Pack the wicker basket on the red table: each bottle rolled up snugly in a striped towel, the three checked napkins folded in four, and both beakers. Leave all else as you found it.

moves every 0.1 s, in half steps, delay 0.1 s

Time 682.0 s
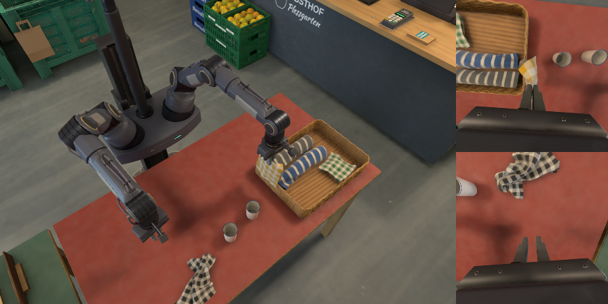C554 R435760349500600501432500427016e381681402 L539748418500600500420500439003e485680476

hold
hold
hold
hold
L498498502
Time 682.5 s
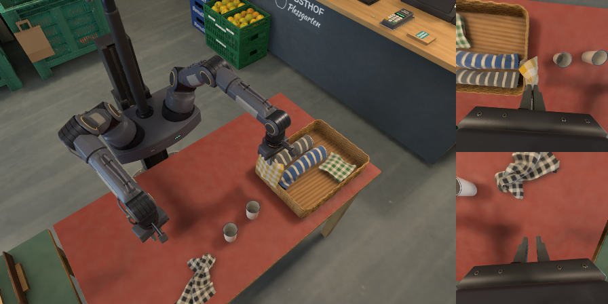C554 R435760349500600501432500427016e381681402 L539747418500600500420500439003e485680476

hold
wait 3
B501503500
B505510500
B510520499
L506502505500500502500 B514531499
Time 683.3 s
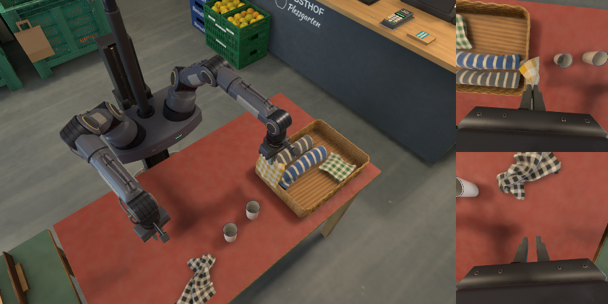C554 R439760349500600501432501427016e386681403 L543747419500600500420500439003e490680476

L504500504 B518541499
B522548499
B525554499
B527557499
B527558499
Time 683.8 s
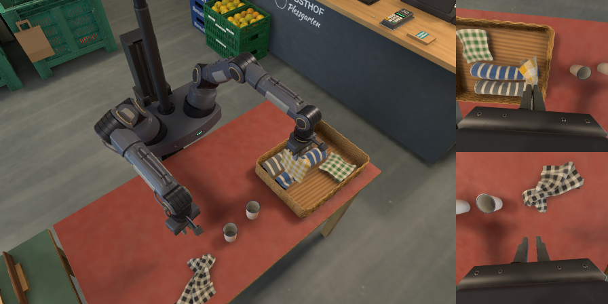C554 R467760356500600501431500427016e414681410 L572747425499600500420499440003e519681482

B527559499
B526556499
B524550499
B520544499
B515534500
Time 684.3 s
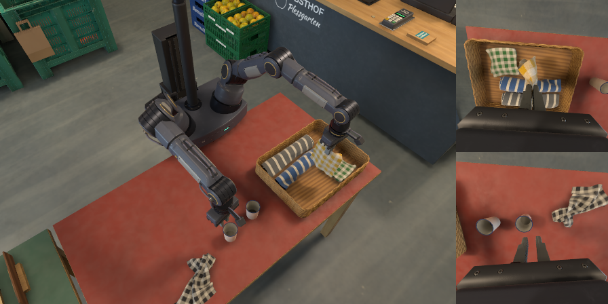C554 R498760362500600501431500428016e444681417 L603748431499600500420499440003e549680489

B512526500
B507515500
hold
hold
hold
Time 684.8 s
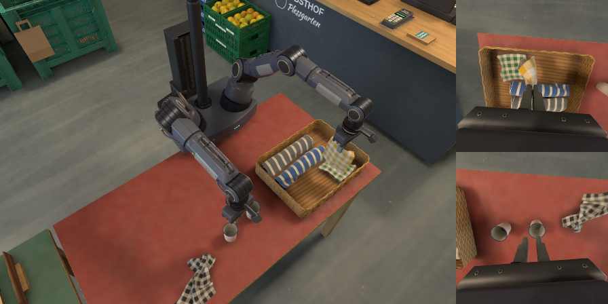C554 R505760364500600501431500428016e452681418 L610747433499600500420499440003e557680491

hold
hold
hold
hold
hold
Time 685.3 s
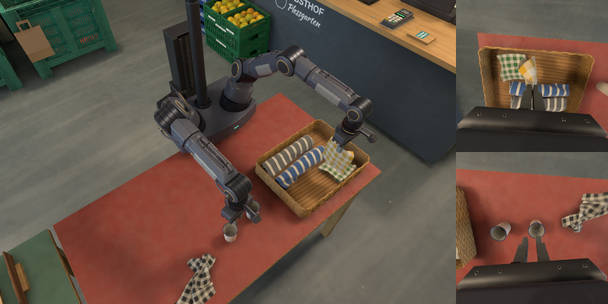C554 R505760364500600501431500428016e452681418 L610747433499600500420499440003e557680491

hold
hold
hold
hold
hold
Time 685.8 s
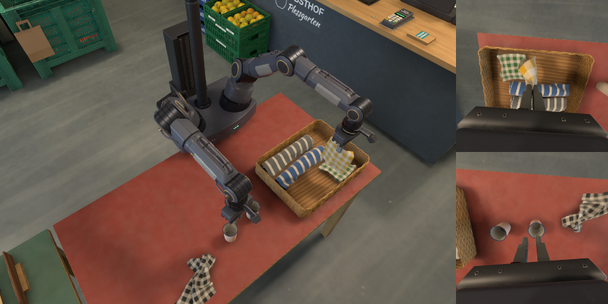C554 R505760364500600501431500428016e452681418 L610747433499600500420499440003e557680491

hold
hold
hold
hold
hold
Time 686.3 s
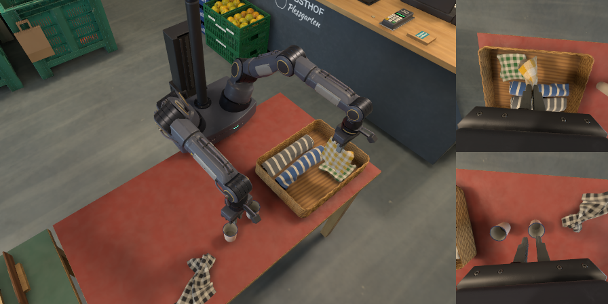C554 R505760364500600501431500428016e452681418 L610747433499600500420499440003e557680491

hold
hold
hold
hold
hold
